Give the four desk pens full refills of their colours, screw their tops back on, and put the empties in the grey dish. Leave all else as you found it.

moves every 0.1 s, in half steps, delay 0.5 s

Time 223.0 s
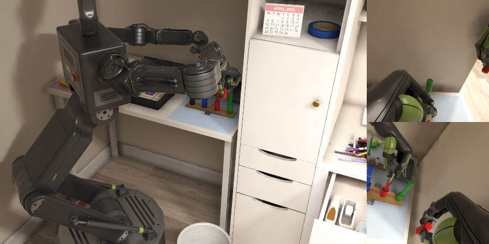C533 R539698616500600500572500569006t515536624i523557625m507558625r490543556l478542551e511639524 L537710661488574434402500518000t515462625i516445626m507457574r491460566l479461559e446679719

L534508520589496484500t502492498m500500497r499499498l500499498e538416458
L541532528595496483500e540434445
L541540528597496483500e543446433
L537546524595496485500m500499499r500499499l500500499e544462423
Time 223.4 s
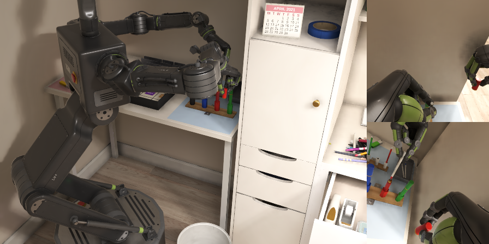C533 R539698617500600500572500569006t515536624i523557625m507558625r490543556l478542551e511639524 L537689661490582444402500517000t515461624i516445626m507457569r491460562l479460556e450662720

L537554526575498488500
L540564532549500491500
R496498502 L543580542526500495500
L543590544e518588478
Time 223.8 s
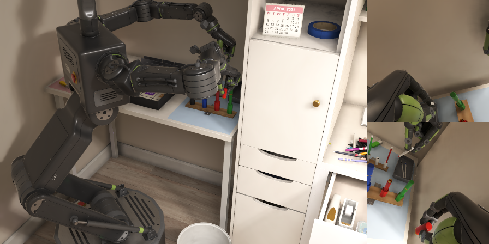C533 R539698616500600500572500569006t515536624i523557625m507558625r490543556l478542551e511639524 L546693668500600505401499515000t515461625i516446626m507457566r490459559l478459554e458647709

L541594542e512610479
L536592536e505606471
L525572527e505574469
L514552519e503548473
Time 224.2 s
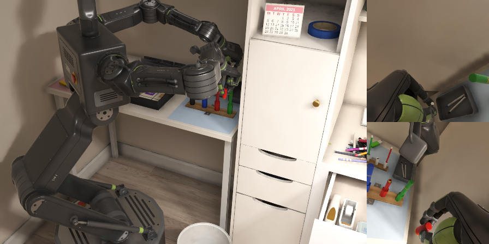C533 R539698616500600500572500569006t515536624i523557625m507558625r490543556l478542551e511639524 L555704676507586551401500514000t515461625i516446626m507456566r490459559l478460553e465650697

L507524509498500498500
hold
hold
Rt502514495i499492497m499490495 L496500502
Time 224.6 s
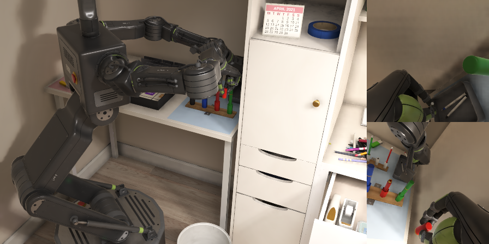C533 R539698617500600500572500569006t515536624i523557625m507558625r490543556l478542551e511639524 L564724684507585553401499514000t515461625i516446626m507456566r490459559l478460553e467670692

L496502500
L496512500t501492498i501507498
L498526500t501493498m500500501l501500501
L498540498i501507498r500500501
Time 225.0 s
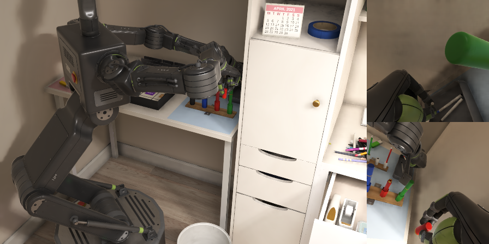C533 R539698616500600500572500569006t515536624i523557625m507558625r490543556l478542551e511639524 L565728686507585552401500514000t515461625i516446626m507456566r490459559l478460553e467672690

L495546494m500500502
L495542492i501507498r500500501l500500501
L495532492t500494498r500500501
L495516494m500500501
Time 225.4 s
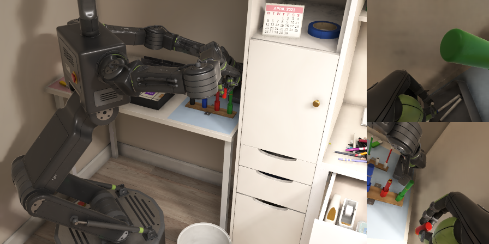C533 R539698616500600500572500569006t515536624i524557625m506557625r490543556l478542551e511639524 L565731686507585552401500514000t515461625i516445626m507456566r490459559l478460553e467674689

Lr500500501
Lt501494498i501506498l501500501
hold
L498496502t501495499i501504499
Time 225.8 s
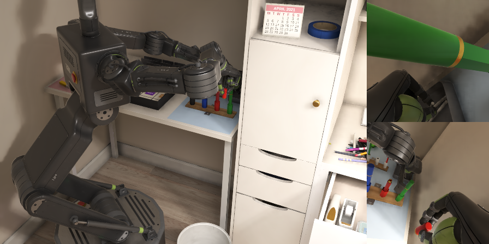C533 R539698616500600500572500569006t515536624i524557625m506557625r490543556l478542551e511639524 L565740685507585552401500514000t515461625i516445626m507456567r490459560l478460554e467679685

L498494502t500498500i500501500l500500499
L498490500t500501500i500499500
L496474500t500503500i500497500
L496456500500498500500t500505499i499495499
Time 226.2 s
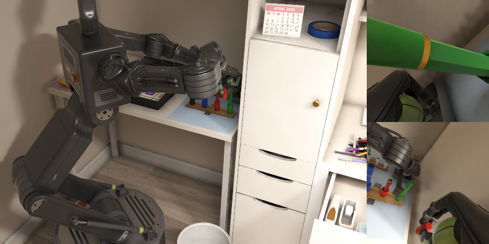C533 R539698616500600500572500569006t515536624i524557625m506557625r490543556l478542551e511638524 L565742684507585552401500514000t515462625i516445626m507456568r490459561l479460555e467680685

L496436502492490501500t500509499i499491499m500500503r500500502l500500502
L496418504482480502500t500506499i499494499m500500502r500501503
L497404506476472501500t500503500m500500502r500501503e509448505
L493398507472468499500m499500502r500501503l500500502e509444507
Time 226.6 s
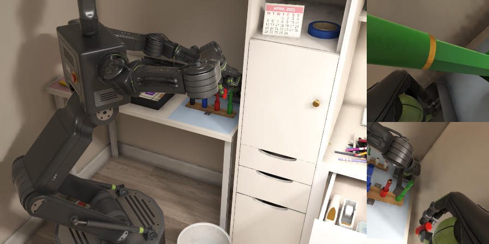C533 R539698616500600500572500569006t515536624i524557625m506557625r490543556l478542551e511638524 L565741684507585552401500514000t515463625i516444627m507456568r490459561l479460555e467679686

L477400513466462498500e499452526
L458412523463456496500t500499500m500500502e482460552
L434442536465456492500i500501500l500500501e461476587
L416474540467460490500m500500502
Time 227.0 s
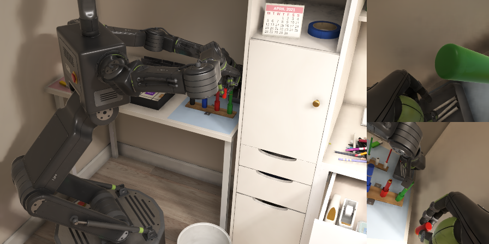C533 R539698616500600500572500569006t515536624i524557625m506557625r490543556l478542551e511639524 L565726685502589545400500504009t515470624i515437625m507456570r490459563l478460556e468670689

L418502539471464491500l501501502
L433520532475470491500l501501501
L458534517485482496500
L479538506
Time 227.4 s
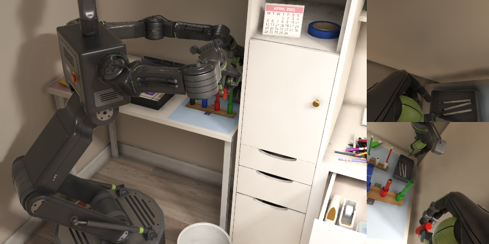C533 R539698616500600500572500569006t515536624i524557625m506557625r490543556l478542551e511639524 L559707687495598521403501474009t515470624i515436625m506456573r490460566l478460558e464662701

L492538501
L496534502
L498520502
L498506500
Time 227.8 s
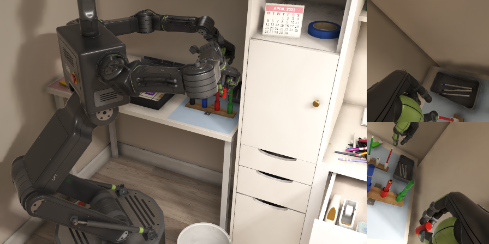C533 R539698617500600500572500569006t515536624i524557625m506557625r490543556l478542551e511639524 L544709694500600500412500452008t515470624i515437625m506456574r490460566l479461560e453667716

hold
hold
Lt500496500i500504500
hold
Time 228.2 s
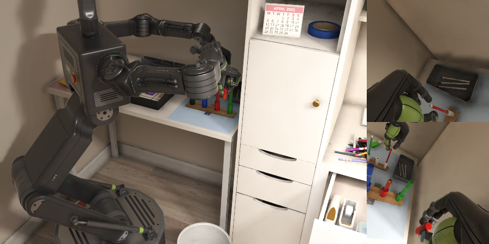C533 R539698616500600500572500569006t515536624i524557625m506557625r490543556l478542551e511639524 L542717694499600500413499451008t515470624i515437625m506456574r490460566l479461559e452671716

L498496502t500496500i500505500
Lt500496500i500505500
Lt500496500i501505500
Lt500496500i501505500
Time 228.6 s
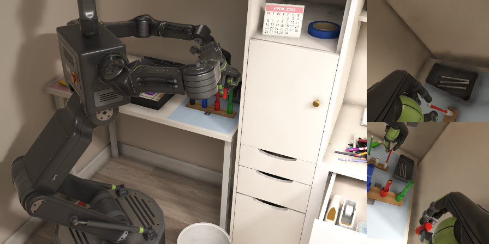C533 R539698616500600500572500569006t515536624i524557625m506557625r490543556l478542551e511639524 L543717694499600500413500451007t515469624i515438625m506456574r490460566l479461559e452671716

hold
Lt500496498i500504498m500501499
Lt501494497i501506497m500500497r500500497l500500497
Lt501494498
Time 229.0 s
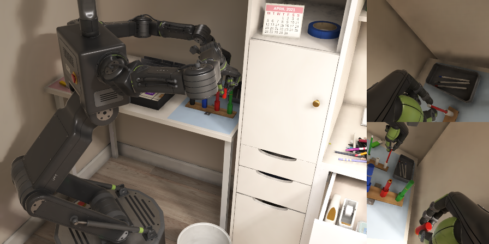C533 R539698616500600500572500569006t515536624i524557625m506557625r490543556l478542551e511639524 L543717694499600500413500451000t515463624i516444626m506456574r490460566l479461559e452671716

Rt500514495i497492497m499492496 Lt501493498i501507498m500500497r500500497
Lm500500497r500500497l501499498
L496494500m500500497l501499498
L498476502m500500497r500499498l500500498
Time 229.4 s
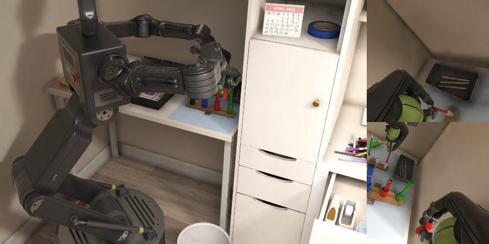C533 R539698616500600500572500569006t515536624i524557625m506557625r490543556l478542551e511639524 L543717694499600500413500451000t515463624i516446625m506456573r490460565l479461559e452671716

L498450502m500500497r500499498l500500498e504470502
L498422500500504498500e504456504
L498402500500508500500e504450502
L498394498500512500500i501506498m500500499r499499499l500499499e504450500
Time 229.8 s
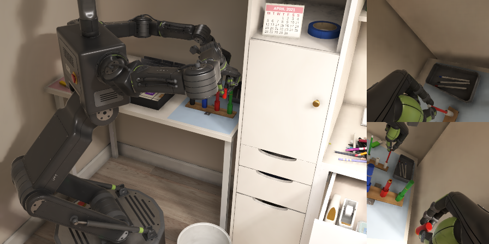C533 R539698616500600500572500569006t515536624i523557625m506557625r490543556l478542551e511639524 L543717694499600500413500451000t515462624i516446625m506456569r490460561l479460555e452671716

L495394492500516500500e506450495
L491402475500520500500e505452493
L489416451500524500500
L484446425500522500500
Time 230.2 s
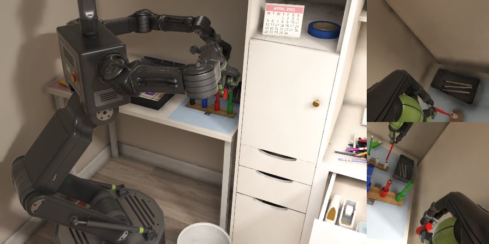C533 R539698616500600500572500569006t515536624i523557625m505557625r490543556l478542551e511639524 L543702694500600500412500453000t515462624i516446625m506456566r491459559l479460553e453663717

L479478406500518500500
L479494398500516500500
L481506401500516500500
L483520423500512500500
